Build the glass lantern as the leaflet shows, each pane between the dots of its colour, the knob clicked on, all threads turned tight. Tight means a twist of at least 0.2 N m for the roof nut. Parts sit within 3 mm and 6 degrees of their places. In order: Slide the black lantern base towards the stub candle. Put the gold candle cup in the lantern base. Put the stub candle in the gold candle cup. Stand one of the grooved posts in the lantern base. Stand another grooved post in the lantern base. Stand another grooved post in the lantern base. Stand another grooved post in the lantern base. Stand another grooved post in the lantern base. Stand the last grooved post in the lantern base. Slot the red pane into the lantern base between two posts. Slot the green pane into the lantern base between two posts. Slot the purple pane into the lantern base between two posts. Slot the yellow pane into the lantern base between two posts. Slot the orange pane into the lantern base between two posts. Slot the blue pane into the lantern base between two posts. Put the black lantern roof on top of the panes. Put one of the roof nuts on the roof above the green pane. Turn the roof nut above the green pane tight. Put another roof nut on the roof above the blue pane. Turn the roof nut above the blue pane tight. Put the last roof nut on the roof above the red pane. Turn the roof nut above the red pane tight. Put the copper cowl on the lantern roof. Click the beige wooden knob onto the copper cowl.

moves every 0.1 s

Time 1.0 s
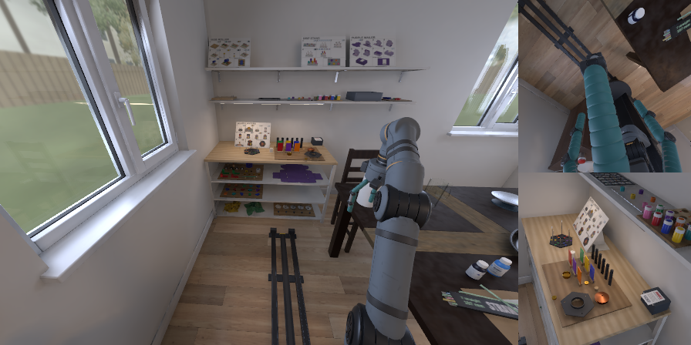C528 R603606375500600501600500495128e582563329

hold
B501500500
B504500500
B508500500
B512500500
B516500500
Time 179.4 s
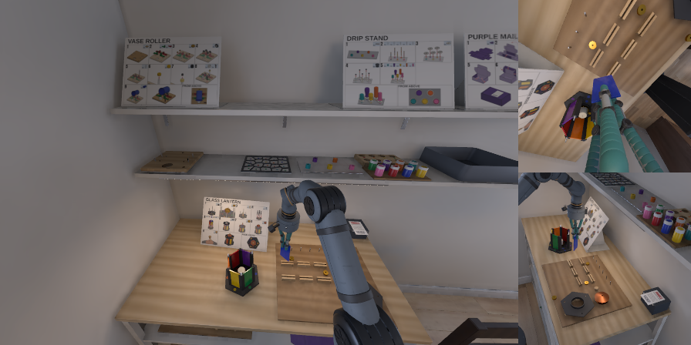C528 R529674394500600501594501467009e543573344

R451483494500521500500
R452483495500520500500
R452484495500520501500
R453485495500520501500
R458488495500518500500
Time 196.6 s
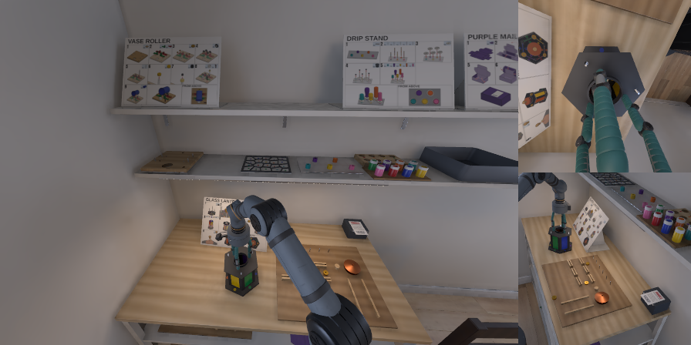C528 R477690388499600500577501436074e507587346

hold
hold
hold
hold
hold
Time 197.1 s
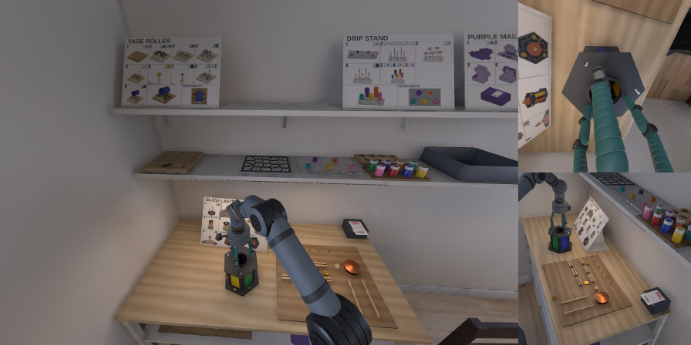C528 R477690388499600500577501436087e507587346

R501489500500499500500
R505480501500498500460
R521483507500492500460
R538492513499485500460
R548498516499482500460
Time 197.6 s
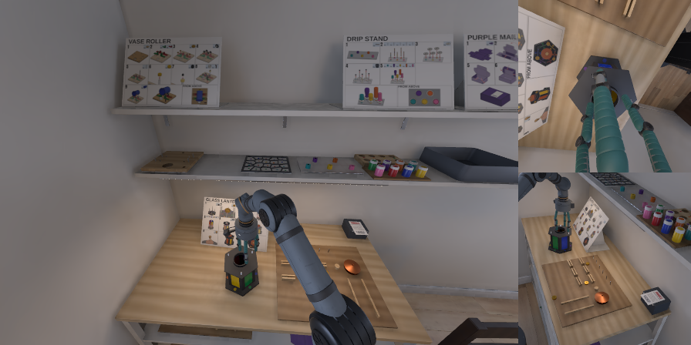C528 R486683391499600501584501446075e513583347

R550500517500481500465
R549501516500480500500
R548503516500480500500
R545511516500480500500
R544520516500480500500
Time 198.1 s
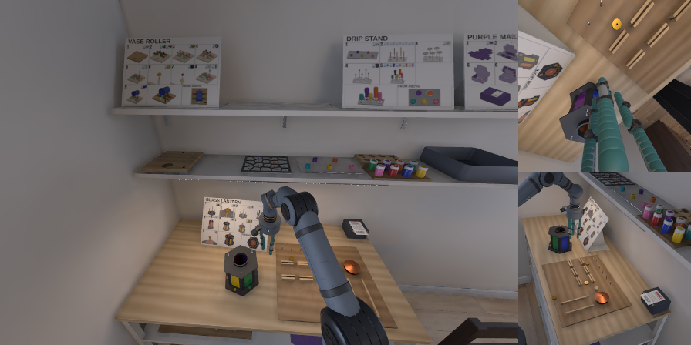C528 R514687401499600500599501484040e530584352

R541527514500481500500
R539530513500481499500
R538532513500480499500
R538531514501481500500
R535528512501482501500
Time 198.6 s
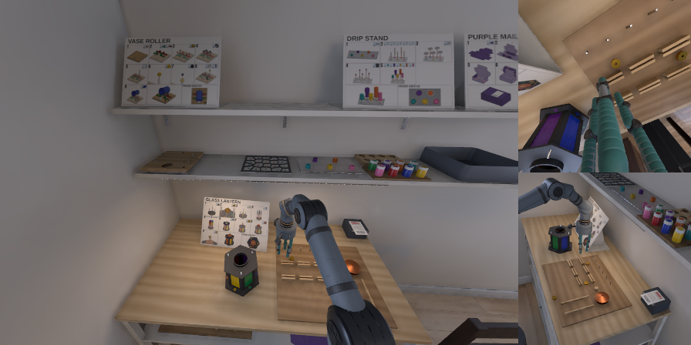C528 R536703408500600500598500521040e542596359

R531525510501484500500
R524520508501487500500
R519516507500490500500
R513510505500494500500
R508506503501496500500
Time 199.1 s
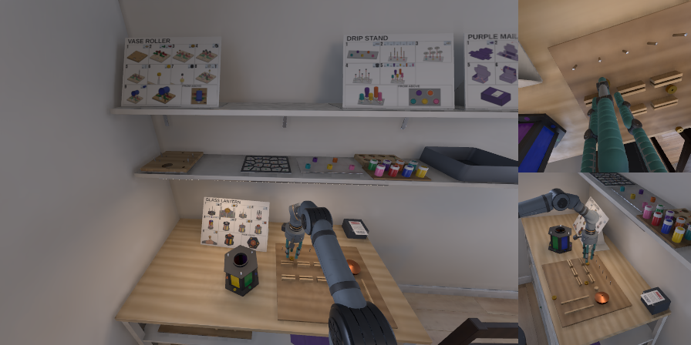C528 R546712411499600499592501539040e550607363

hold
hold
hold
hold
hold
R500507501
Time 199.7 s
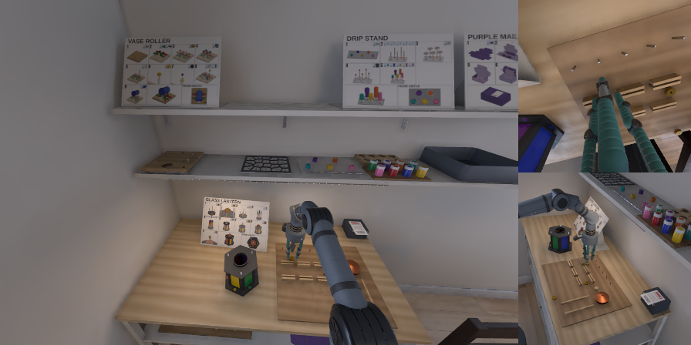C528 R547712412500600500592500540040e550607363

R499514501
R499517501
R500516501
R500512500
R500508500
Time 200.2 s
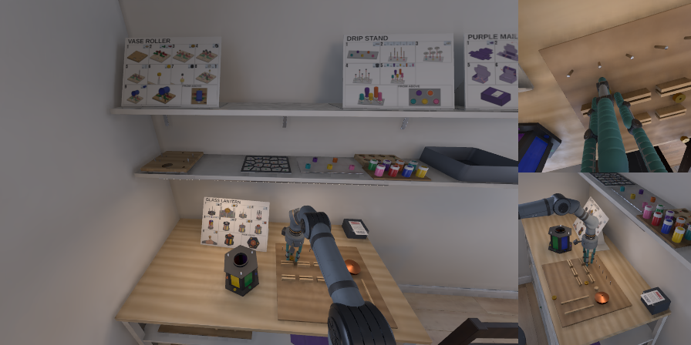C528 R547720412500600500592500540040e550613364

R500504501
hold
hold
R500500500500500500474
hold
